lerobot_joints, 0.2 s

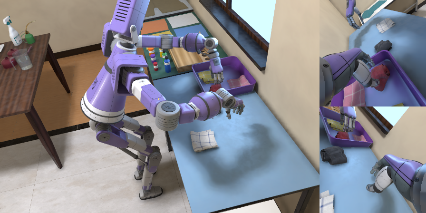R joints 99 82 -83 101 95 -41 -16, 506 -363 895, 3 1 -100, 87 50 3, 37, tips 15 21 124, 21 73 125, 4 73 125, -13 73 122. L joints 95 15 -66 63 88 -74 -54, 570 -15 861, 0 8 -100, 5 100 8, 44, tips 15 -17 124, 21 -76 125, 4 -76 125, -12 -77 122. Torso joints 406. Base. Camera -12 -1253 1876, 13 74 -66, 95 -28 -13
{"right_j1.pos": 98.5, "right_j2.pos": 81.5, "right_j3.pos": -82.6, "right_j4.pos": 100.6, "right_j5.pos": 94.8, "right_j6.pos": -40.8, "right_j7.pos": -15.8, "right_grip.pos": 38, "right_thumb_x.pos": 14.7, "right_thumb_y.pos": 21.1, "right_thumb_z.pos": 124.3, "right_index_x.pos": 21.5, "right_index_y.pos": 72.6, "right_index_z.pos": 125.2, "right_middle_x.pos": 4.1, "right_middle_y.pos": 72.8, "right_middle_z.pos": 125.4, "right_ring_x.pos": -13.0, "right_ring_y.pos": 73.3, "right_ring_z.pos": 121.8, "left_j1.pos": 94.9, "left_j2.pos": 14.9, "left_j3.pos": -66.2, "left_j4.pos": 62.6, "left_j5.pos": 88.2, "left_j6.pos": -73.9, "left_j7.pos": -54.0, "left_grip.pos": 46, "left_thumb_x.pos": 14.7, "left_thumb_y.pos": -17.3, "left_thumb_z.pos": 124.3, "left_index_x.pos": 21.3, "left_index_y.pos": -76.4, "left_index_z.pos": 125.3, "left_middle_x.pos": 4.0, "left_middle_y.pos": -76.5, "left_middle_z.pos": 125.3, "left_ring_x.pos": -12.4, "left_ring_y.pos": -77.0, "left_ring_z.pos": 121.5, "t1.pos": 405.8, "forward.pos": 0.0, "left.pos": 0.0, "turn_left.pos": 0.0}

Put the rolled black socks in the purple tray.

{"right_j1.pos": 98.5, "right_j2.pos": 81.5, "right_j3.pos": -82.6, "right_j4.pos": 100.6, "right_j5.pos": 94.8, "right_j6.pos": -40.7, "right_j7.pos": -15.8, "right_grip.pos": 38, "right_thumb_x.pos": 15.0, "right_thumb_y.pos": 21.3, "right_thumb_z.pos": 124.3, "right_index_x.pos": 21.4, "right_index_y.pos": 72.6, "right_index_z.pos": 125.2, "right_middle_x.pos": 4.2, "right_middle_y.pos": 72.7, "right_middle_z.pos": 125.3, "right_ring_x.pos": -13.0, "right_ring_y.pos": 73.3, "right_ring_z.pos": 121.8, "left_j1.pos": 95.9, "left_j2.pos": 15.3, "left_j3.pos": -65.7, "left_j4.pos": 64.8, "left_j5.pos": 88.3, "left_j6.pos": -75.2, "left_j7.pos": -51.7, "left_grip.pos": 50, "left_thumb_x.pos": 14.7, "left_thumb_y.pos": -16.1, "left_thumb_z.pos": 124.3, "left_index_x.pos": 21.3, "left_index_y.pos": -77.7, "left_index_z.pos": 125.2, "left_middle_x.pos": 4.0, "left_middle_y.pos": -78.0, "left_middle_z.pos": 125.3, "left_ring_x.pos": -12.3, "left_ring_y.pos": -78.0, "left_ring_z.pos": 121.5, "t1.pos": 405.8, "forward.pos": 0.0, "left.pos": 0.0, "turn_left.pos": 0.0}
